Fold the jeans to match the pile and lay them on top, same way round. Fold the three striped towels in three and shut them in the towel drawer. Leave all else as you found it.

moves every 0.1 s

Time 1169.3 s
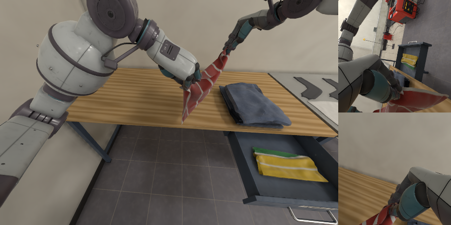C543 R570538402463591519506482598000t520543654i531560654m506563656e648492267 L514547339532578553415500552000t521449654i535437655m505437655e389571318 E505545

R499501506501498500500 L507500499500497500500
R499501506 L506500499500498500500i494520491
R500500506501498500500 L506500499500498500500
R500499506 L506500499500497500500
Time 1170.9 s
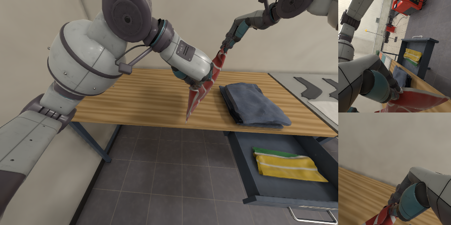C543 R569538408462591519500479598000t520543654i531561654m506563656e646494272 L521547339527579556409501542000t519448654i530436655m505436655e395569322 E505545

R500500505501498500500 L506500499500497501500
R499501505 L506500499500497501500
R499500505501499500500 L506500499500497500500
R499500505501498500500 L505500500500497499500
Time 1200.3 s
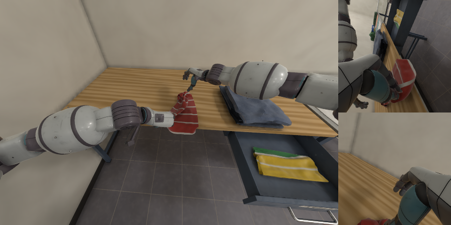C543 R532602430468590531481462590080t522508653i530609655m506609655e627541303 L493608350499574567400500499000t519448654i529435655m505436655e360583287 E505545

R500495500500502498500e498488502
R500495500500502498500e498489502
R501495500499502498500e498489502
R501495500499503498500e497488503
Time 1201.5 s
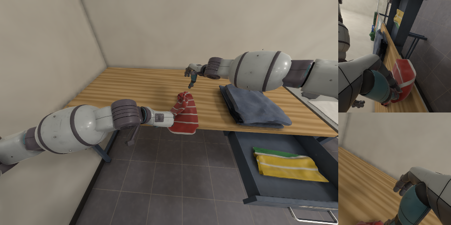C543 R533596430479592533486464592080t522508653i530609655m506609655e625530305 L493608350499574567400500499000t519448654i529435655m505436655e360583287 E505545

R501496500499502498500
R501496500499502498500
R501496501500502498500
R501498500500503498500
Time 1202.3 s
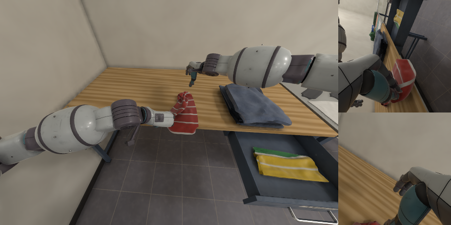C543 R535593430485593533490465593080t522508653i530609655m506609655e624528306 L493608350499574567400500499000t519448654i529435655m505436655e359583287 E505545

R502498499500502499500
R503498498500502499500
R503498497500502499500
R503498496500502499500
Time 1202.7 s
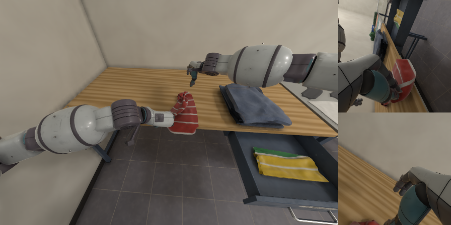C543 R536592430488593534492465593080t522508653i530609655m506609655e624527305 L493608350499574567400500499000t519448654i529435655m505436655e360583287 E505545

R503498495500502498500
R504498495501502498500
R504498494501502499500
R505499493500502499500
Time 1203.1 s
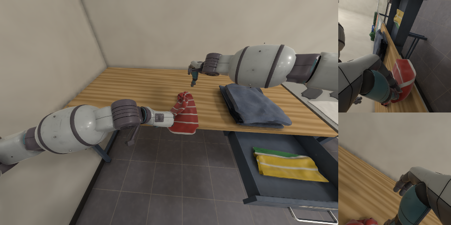C543 R538591428491593535494464593080t522508653i530609655m506609655e626526304 L493608350499574567400500499000t519448654i529435655m505436655e360583287 E505545

R505498492500502499500
R505498492500502499500
R505498492500502499500
R505498492500502498500
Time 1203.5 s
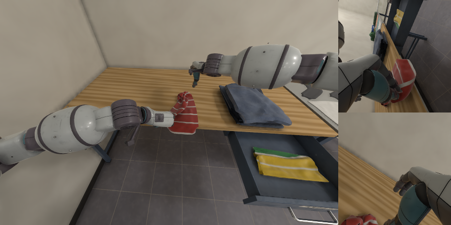C543 R540590424493593536497464593080t522508653i530609655m506609655e628526302 L493608350499574567400500499000t519448654i529435655m505436655e359583287 E505545

R505499491
R504499490501501499500
R505499491501502499500
R505499491500502499500e506502495
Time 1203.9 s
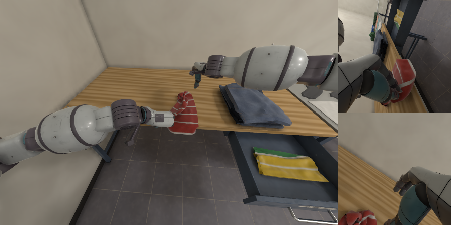C543 R542590420496593537499463593080t522508653i530609655m506609655e630525300 L493608350499574567400500499000t519448654i529435655m505436655e359583287 E505545

R504499491500502499500
R503499490500502499500
R503498491500502498500
R503499491500502498500
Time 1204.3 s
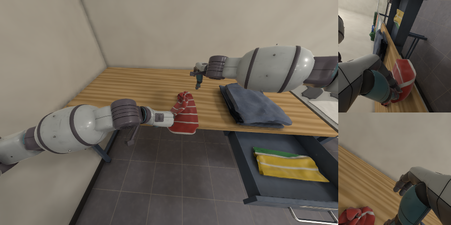C543 R544589416498593537501463593080t522508653i530609655m506609655e632525298 L493607350499574567400500499000t519448654i529435655m505436655e359582287 E505545

R502500492500502499500
R501501492500502499500
R501501492501501499500
R501500492
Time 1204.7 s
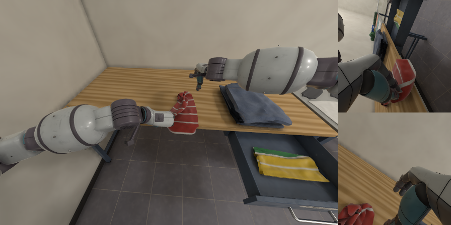C543 R545589413501592538502462592080t522508653i530609655m506609655e633525297 L493608350499574567400500499000t519448654i529435655m505436655e359582287 E505545

R501500492
hold
hold
hold
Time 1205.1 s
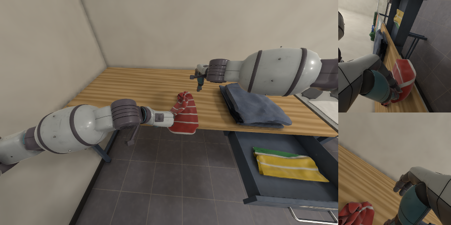C543 R545589411501592538502462592080t522508653i530609655m506609655e634525296 L493607350499574567400500499000t519448654i529435655m505436655e359582287 E505545

hold
hold
R501500496501500500500
R501501493
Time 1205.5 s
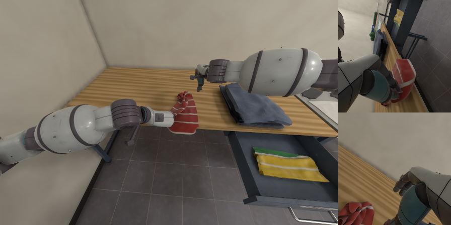C543 R545589410501592539502461592080t522508653i530609655m506609655e635525296 L493608350499574567400500499000t519448654i529435655m505436655e360582287 E505545

R501502492
R501501492501500500500
R501501492 L500500500
R500501492501500500500
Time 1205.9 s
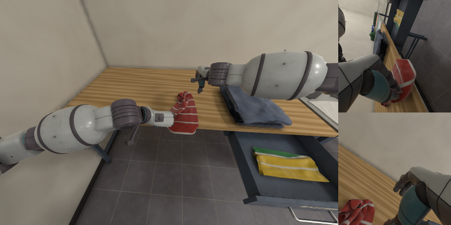C543 R546589407501592540502460592080t522508653i530609655m506609655e637526294 L493608350499574567400500499000t519448654i529435655m505436655e359582287 E505545

R501501492
R501502492
R501502492501501500500
R501502492e501498498
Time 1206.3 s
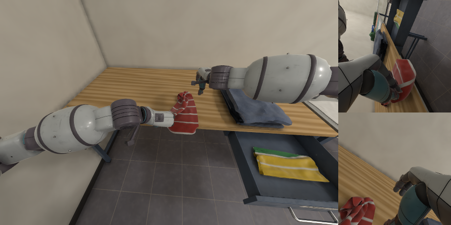C543 R546590403501591541503459591080t522508653i530609655m506609655e638526293 L493608350499574567400500499000t519448654i529435655m505436655e359583287 E505545

R501502492501500500500e503493496
R500501492e502492497
R501504491i500499500e501497498
R501501493501500500500
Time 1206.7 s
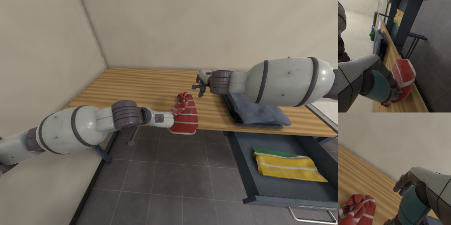C543 R546592400501591542503458591080t522508653i530608655m506609655e639525291 L493609350499574567400500499000t519448654i529435655m505436655e360583287 E505545

R501502492
R501503491501500500500
R501502492
R500503492
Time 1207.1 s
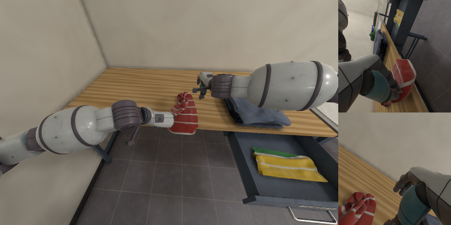C543 R547593396501590544503456590080t522508653i530608655m506609655e641526290 L493609350499574567400500499000t519448654i529435655m505436655e359583287 E505545

R500503492501500500500
R501503492
R501503492
R501503492501501500500
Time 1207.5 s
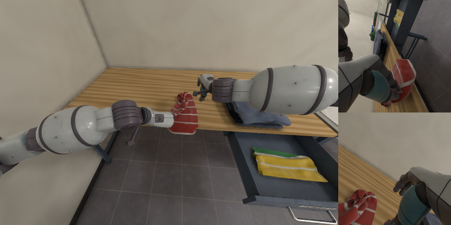C543 R547594393501589545503455589080t522508653i530608655m506609655e642527288 L493609350499574567400500499000t519448654i529435655m505436655e359583287 E505545

R501502492
R501502492e500495499
R500503492e500492499
R500503492501500499500e499492500
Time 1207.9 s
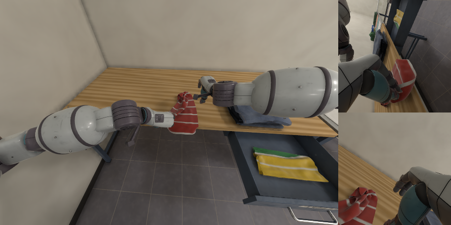C543 R547595390501589546504454589080t522508653i530608655m506609655e643526287 L493609350499574567400500499000t519448654i529435655m505436655e360583287 E505545

R501502492
R501505491501500500500
R501501493
R501502492
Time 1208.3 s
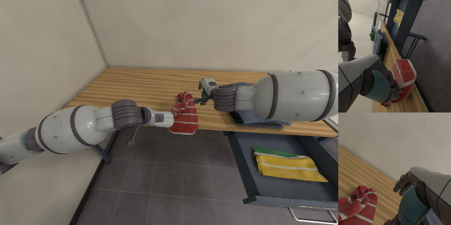C543 R548596386502588547504453588080t522508653i530608655m506609655e644525286 L493608350499574567400500499000t519448654i529435655m505436655e359583287 E505545

R500502492
R500503492501500500500
R500503492
R501503492501500500500
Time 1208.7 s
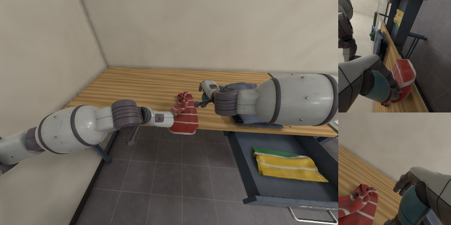C543 R548597383502587548504452587080t522508653i530608655m506609655e645526285 L493608350499574567400500499000t519448654i529435655m505436655e360583287 E505545

R501503492
R501503492501500500500
R500503492
R500503492e499494500
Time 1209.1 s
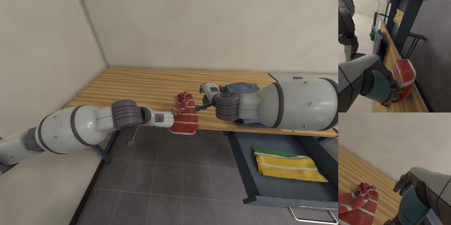C543 R548598380502587550504450587080t522508653i530608655m506609655e646527283 L493608350499574567400500499000t519448654i529435655m505436655e360583287 E505545

R500503492501500500500e498490501
R500502492e499492500
R500502492501500499500
R501503491501500499500
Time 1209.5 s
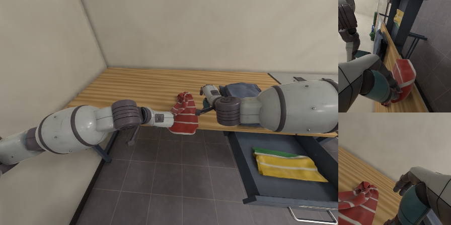C543 R548599376502586551503449586080t522508653i530608655m506609655e646525283 L493608350499574567400500499000t519448654i529435655m505436655e360583287 E505545

R500503491501500500500
R500502491
R500502491501500500500
R500502491
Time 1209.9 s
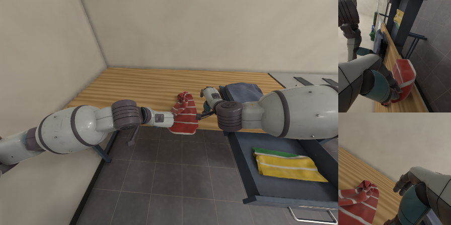C543 R548600372502585552503448585080t522508653i530608655m506609655e647526282 L493608350499574567400500499000t519448654i529435655m505436655e360583287 E505545

R501502491501500500500
R501502491502500500500
R500502490
R500503489501499500500
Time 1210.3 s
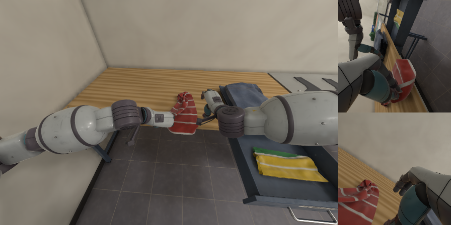C543 R548601369502584554503446584080t522508653i530608655m506609655e649528280 L493608350499574567400500499000t519448654i529435655m505436655e359583287 E505545

R500503490
R500503490501500500500e501498499
R499501494e500496501
Re500497501
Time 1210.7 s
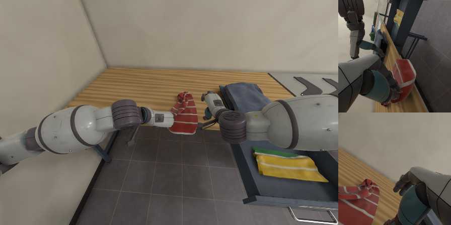C543 R548601365501583555503445583080t522508653i530608655m506609655e649527279 L493608350499574567400500499000t519448654i529435655m505436655e360583287 E505545

hold
hold
hold
R500501496
R500502491501500500500
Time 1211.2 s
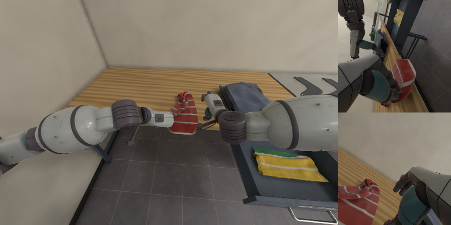C543 R548601364502583555503445583080t522508653i530608655m506609655e649527279 L493608350499574567400500499000t519448654i529435655m505436655e360583287 E505545

R500502489
R499502489501499500500
R499502490501499500500
R500503490502500500500
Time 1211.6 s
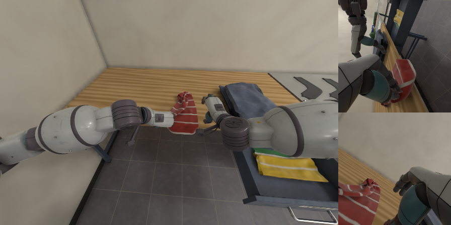C543 R548602360501582557502443582080t522508653i530608655m506609655e650529278 L493608350499574567400500499000t519448654i529435655m505436655e360583287 E505545

R500503490e500500500
R499503490501500500500e499495502
R498502491e498495503
R499503491501500499500e499495503
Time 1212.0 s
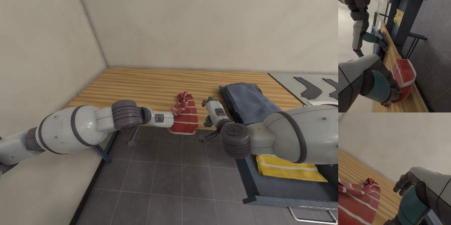C543 R548604355501581558502442581080t522508653i530608655m506609655e650529278 L493609350499574567400500499000t519448654i529435655m505436655e360583287 E505545

R499502492e498497503
R499503492501500500500
R499503492501500500500
R499503492501499500500
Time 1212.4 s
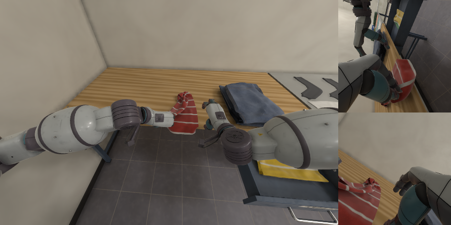C543 R547604352501580560502440580080t522508653i530608655m506609655e650528279 L493608350499574567400500499000t519448654i529435655m505436655e360583287 E505545

R498502492501499500500
R498503492501500500500
R498503493501500500500
R498504494501500500500
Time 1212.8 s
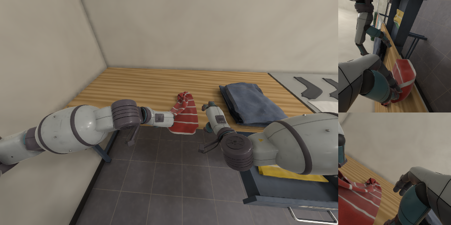C543 R547605349501579561501439579080t522508653i530608655m506609655e650530279 L493608350499574567400500499000t519448654i529435655m505436655e360583287 E505545

R498503495501500500500e497501504
R498503495501500500500e494497507
R498503495502500500500e494493509
R498504495e493495509
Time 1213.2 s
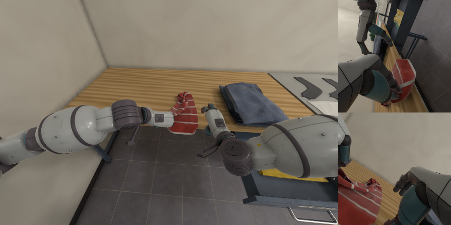C543 R546607346500578563501437578080t522508653i530608655m506609655e648530281 L493608350499574567400500499000t519448654i529435655m505436655e360583287 E505545

R498504497501500500500
R497503497
R497504498501499500500
R497504498
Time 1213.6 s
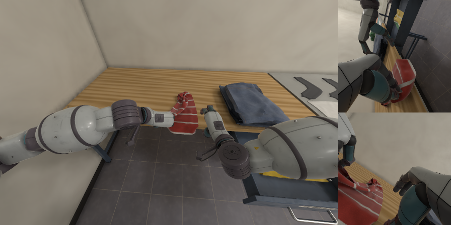C543 R545608345500577564501436577080t522508653i530608655m506609655e647530283 L493608350499574567400500499000t519448654i529435655m505436655e360583287 E505545

R497504499502500499500
R497504499503500500500
R497505499503500500500
R497505499502500500500
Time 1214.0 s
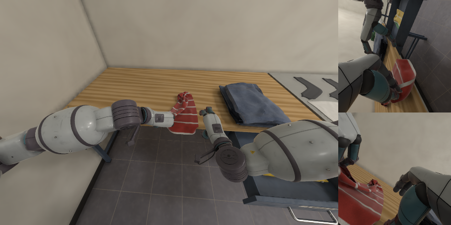C543 R543610345500574567501433574080t522508653i530608655m506609655e645533285 L493608350499574567400500499000t519448654i529435655m505436655e360583287 E505545

R497505499502499500500
R496506499503499500500
R496507499503500500500
R496506499503500500500
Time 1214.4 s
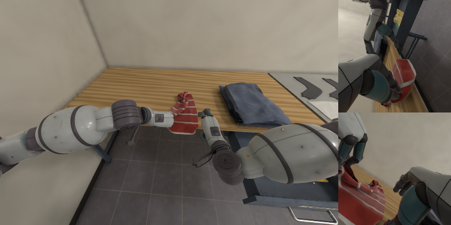C543 R542612345500572570500430572080t522508653i530608655m506609655e643536288 L493608350499574567400500499000t519448654i529435655m505436655e360583287 E505545

R496506499503500500500
R496507498
R496507499502499500500
R496507499503499500500
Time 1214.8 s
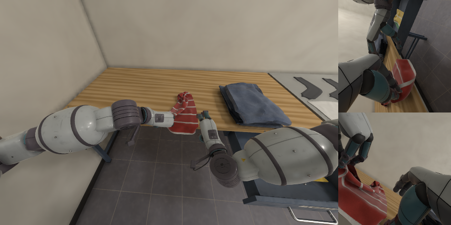C543 R540615344499569572499428569080t522508653i530608655m506609655e641540290 L493608350499574567400500499000t519448654i529435655m505436655e360583287 E505545

R496508499503500500500
R495507499503500500500
R494507499503499500500
R495508499
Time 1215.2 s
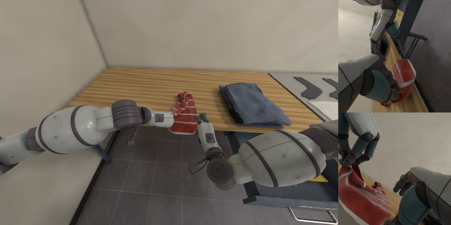C543 R538618344499566575499425566080t522508653i530608655m506609655e638544293 L493608350499574567400500499000t519448654i529435655m505436655e360583287 E505545

R495508499503500500500
R495509499503500500500
R495509499503500500500
R495508499502500500500
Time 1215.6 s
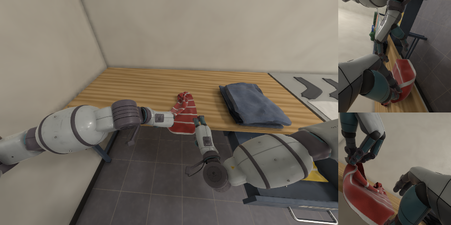C543 R536621344499563577499423563080t522508653i530608655m506609655e635549295 L493608350499574567400500499000t519448654i529435655m505436655e360583287 E505545

R494508499502499500500
R494508499503499500500e490509507
R495509498503500500500e490509508
R495509499503500500500
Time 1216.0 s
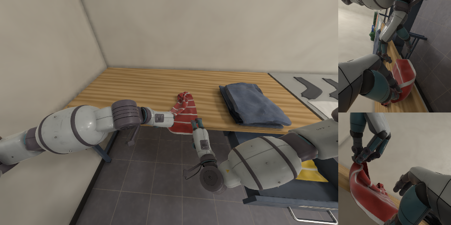C543 R533625343498560580499420560080t522508653i530608655m506609655e632553298 L493608350499574567400500499000t519448654i529435655m505436655e360583287 E505545

R496508500
R497505500501500500500e493503505
Re494499505
R499501500
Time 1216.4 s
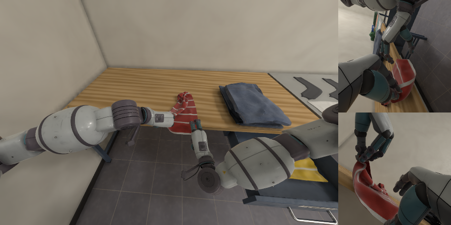C543 R532627343498559581499419559080t522508653i530608655m506609655e629555300 L493609350499574567400500499000t519448654i529435655m505436655e360583287 E505545

hold
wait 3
Rt500497500i500503500m500503500
R500501500501499500500t500495500i500505500m500505500
R499501501
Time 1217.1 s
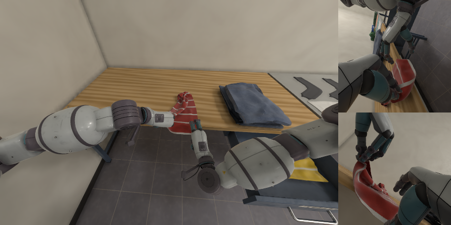C543 R532627343498558581498419558085t522506653i530610655m506611655e629555300 L493608350499574567400500499000t519448654i529435655m505436655e360583287 E505545

R499502501
R499502501
R499502501
R499502501
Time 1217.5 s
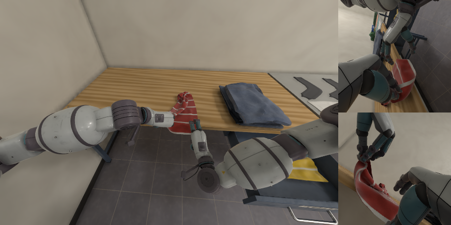C543 R532628344497558581498419558089t521503653i530613655m506613655e628555300 L493608350499574567400500499000t519448654i529435655m505436655e360583287 E505545

R499502501501499500500e497498503
R499502502
R499501502
R499502501
